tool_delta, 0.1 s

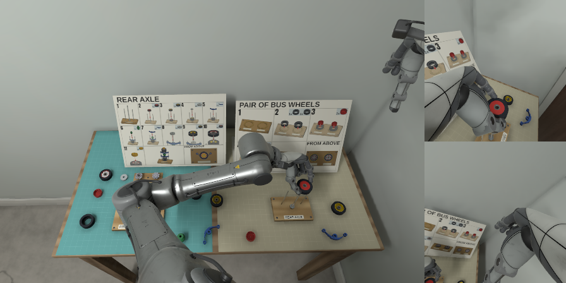R 372 355 411, 0 100 0, 40 0 92, 104, tips 9 -10 133, 25 112 135, 7 113 135, -11 113 131. L 286 721 370, 43 76 -48, -74 -1 -67, 27, tips 14 -20 134, 16 -79 136, 7 -48 68, -11 -47 60. Base. Camera 908, -1 80 60, 100 1 0

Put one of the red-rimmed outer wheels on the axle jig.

R500500500 L494500509500500500485t501483497i502516497m500500500r500500500 B500500500
